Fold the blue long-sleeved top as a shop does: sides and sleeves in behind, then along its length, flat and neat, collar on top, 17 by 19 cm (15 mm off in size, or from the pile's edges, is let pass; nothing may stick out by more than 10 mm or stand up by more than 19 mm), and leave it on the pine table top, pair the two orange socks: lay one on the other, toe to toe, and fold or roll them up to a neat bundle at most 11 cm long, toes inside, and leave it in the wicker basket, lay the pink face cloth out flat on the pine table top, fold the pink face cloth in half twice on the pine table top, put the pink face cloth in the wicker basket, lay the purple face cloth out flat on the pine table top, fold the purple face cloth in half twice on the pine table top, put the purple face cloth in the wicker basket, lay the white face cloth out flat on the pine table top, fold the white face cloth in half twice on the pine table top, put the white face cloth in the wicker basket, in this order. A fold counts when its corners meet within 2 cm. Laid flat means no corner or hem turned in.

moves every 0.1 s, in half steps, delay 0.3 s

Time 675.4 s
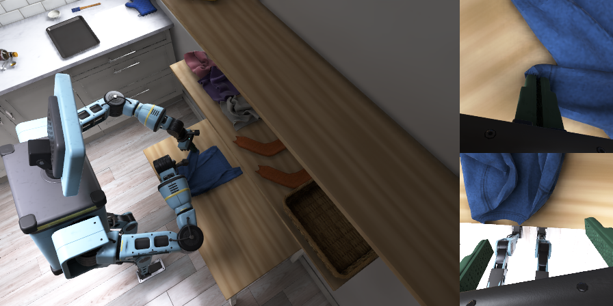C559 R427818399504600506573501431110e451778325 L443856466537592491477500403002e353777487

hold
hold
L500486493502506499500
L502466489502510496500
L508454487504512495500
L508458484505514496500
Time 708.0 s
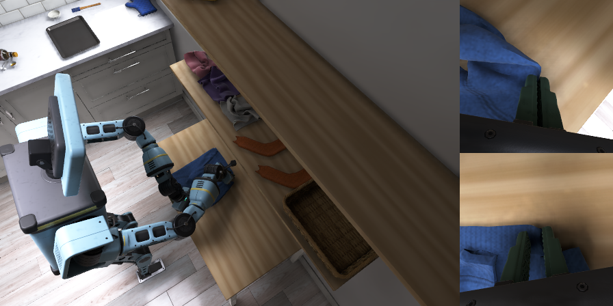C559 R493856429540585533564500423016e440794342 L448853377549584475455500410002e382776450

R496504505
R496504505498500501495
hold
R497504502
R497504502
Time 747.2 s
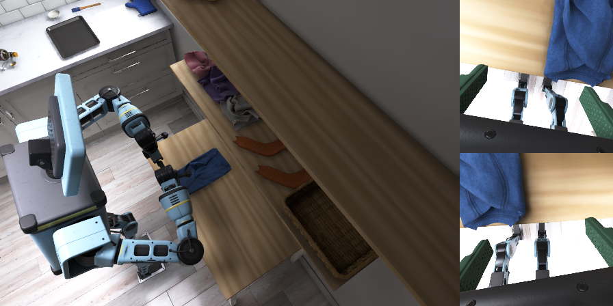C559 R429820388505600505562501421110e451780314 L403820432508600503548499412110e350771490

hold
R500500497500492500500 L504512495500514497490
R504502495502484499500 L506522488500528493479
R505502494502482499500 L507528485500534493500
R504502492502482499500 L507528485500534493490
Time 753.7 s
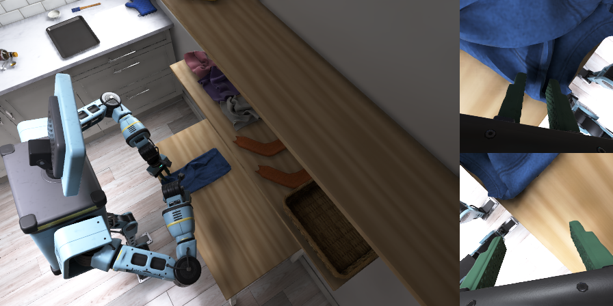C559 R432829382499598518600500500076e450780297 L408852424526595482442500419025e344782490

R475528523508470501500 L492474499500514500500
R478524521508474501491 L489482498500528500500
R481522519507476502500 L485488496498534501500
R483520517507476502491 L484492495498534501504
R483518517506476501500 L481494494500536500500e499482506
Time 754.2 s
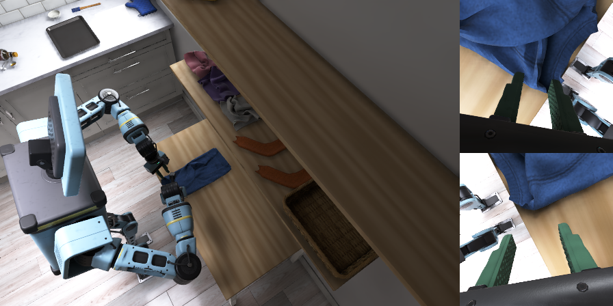C559 R425836388492597524595500532045e449784300 L407843424524595481436500423030e344778492

R485516513504478502500 L481496494500532500500
R491510509504486502500 L488498497500520500500
hold
hold
hold
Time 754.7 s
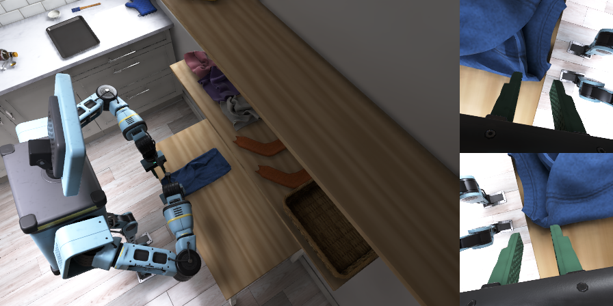C559 R421841393484595526586500552034e448787304 L402842422517595474416500446034e343773494

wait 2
R494520505500500497500 L502520493
R487538512 L503538488502500499500
R486542515502500496500 L502542486502500496500
R491534511 L502534489504500495500
R495532506503500498500 L502530493502500496500
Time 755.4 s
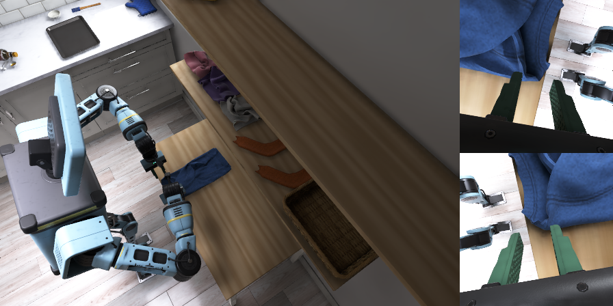C559 R420843393485595527585499552034e448788304 L402843422517595474415501448034e343774493

R498526504503500498500 L500526497500500497500
R498524501 L500524500
R500520500 L500522500
R500518500 L500518500
R500514500 L500512500
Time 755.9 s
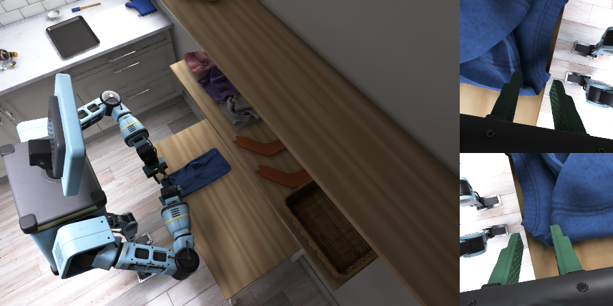C559 R418852396487595529585496552034e445794306 L403852419519595476415504448034e345780491

L500508500
hold
R500502500
hold
R500502500498500501496 L498506501501500502496
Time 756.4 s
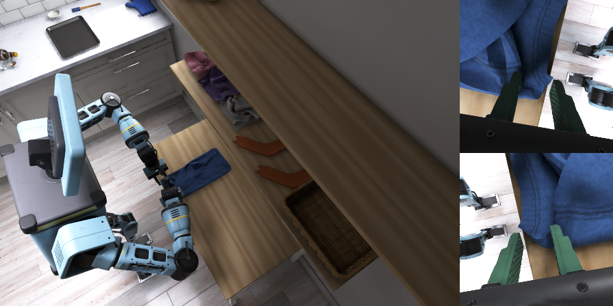C559 R418857396487595529585496552034e444795306 L403856419520595476415505448034e344782490

R501502502498500504500 L501506502498500504500
R504502502496500505495 L501506502496500508495
R504502502 L501506502
R504504502498500501495 L501508502500500503494
R504504502 L501508502
R503504500498500501495 L501508502500500503495
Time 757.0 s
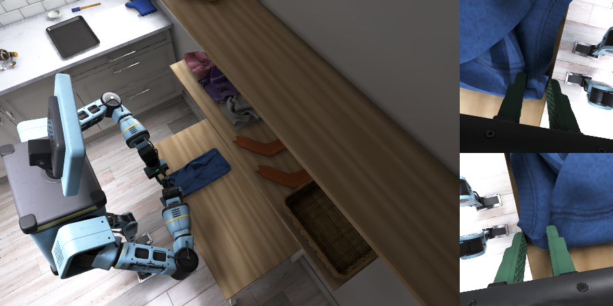C559 R418857396486595528585498552025e444795307 L404856419519595475415503448026e345782490

R504504502
R504504502500500500495 L501508502498500501495
R506504501 L502508503
R504504502498500501497 L502508503500500503497
R504506502 L502508503
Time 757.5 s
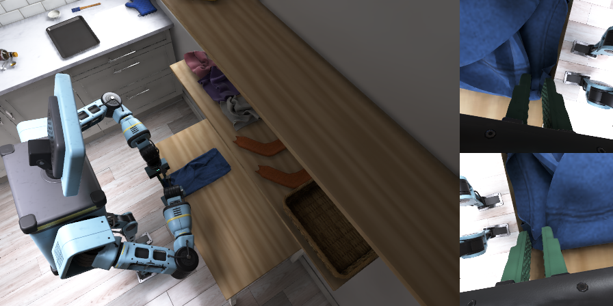C559 R419857397485595527585499552015e445795307 L404856420518595475415502448015e345782490

R504506502 L502508503
R506506501 L504508505500500500495
R507506502 L505508504
hold
L502508503
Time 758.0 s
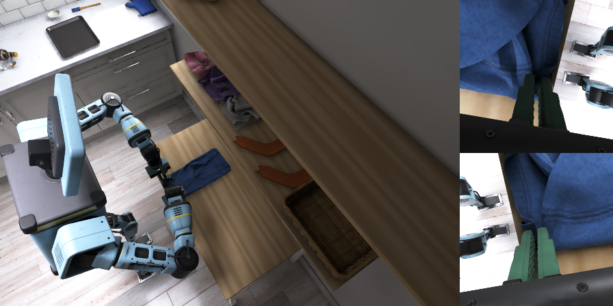C559 R420857397485595527585499552005e445795308 L405856420517595474415501448007e346782490

hold
hold
R503490500 L502494503e504488502
R504476502 L504478505
R505464504500500500495 L508466504
R504460502e512476503 L507462502500500503500
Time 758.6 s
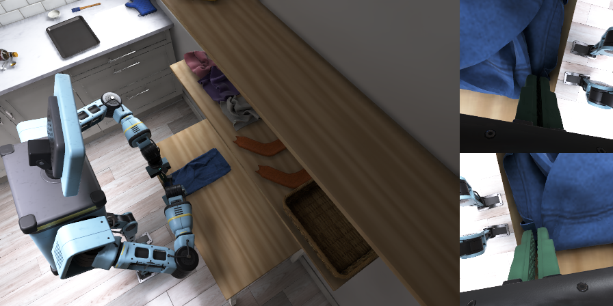C559 R420857397485595527585499552005e445795308 L405856420518595474415501448002e346782490

R507458502498500501500 L507460502
R510456507 L509458506
R517452513 L517452513
R522450513 L523450515
R527450517 L527450517
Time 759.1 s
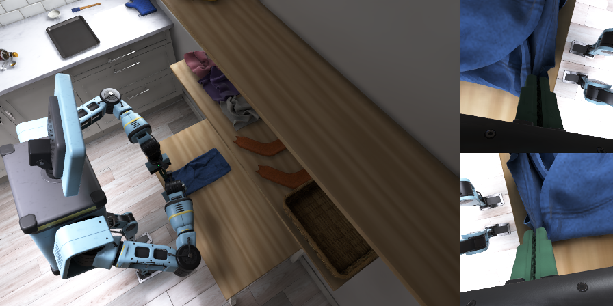C559 R422846398484595526585500552002e447790309 L407846422517595474415501448002e347776491

R530454518 L529454519
R535454521 L536454523
R540456525 L540456525
R546460529 L543460528
R546466529 L546464529e515476494
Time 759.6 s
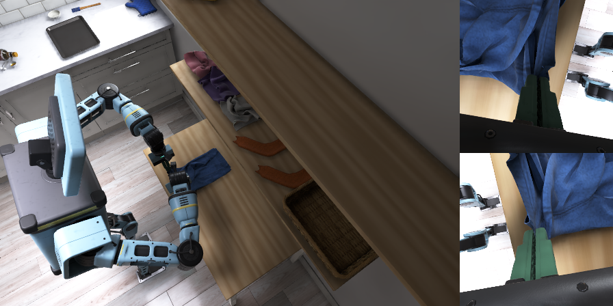C559 R429832403484595526585500552002e450783312 L414832426516595474415500448002e348769492

R548468532502500499500 L548468532e517478493
R551472532 L551472532502498499500e517484490
R551478532502500496500 L551478532502498496500e519490489
R554482533504500495500 L552480534504500495500e519490489
R551488532504502492500 L549488533505500494500e518494487
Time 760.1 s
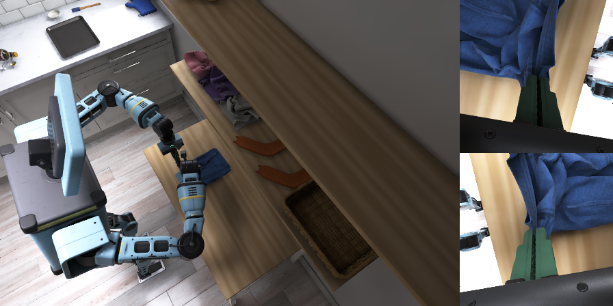C559 R442822411484595527585500552002e452777319 L427822435516595474415500448002e352763491

R551490532506502491500 L551492532506500491500e516496488
R551494532506500488500 L551494532506500488500e515496489
R546500529506500488500 L544498530507500490500
R527496517 L529496519504500492500
hold
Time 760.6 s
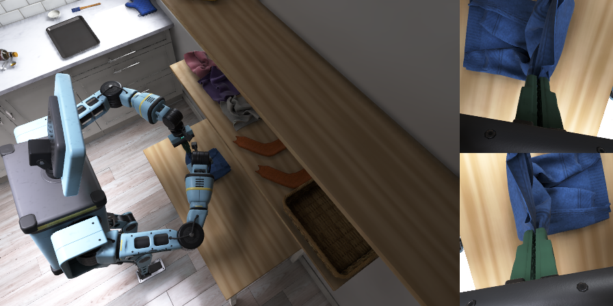C559 R456818420490595530585493552002e452773326 L441818444522595477415508448002e357760488

R500500500
hold
hold
hold
hold
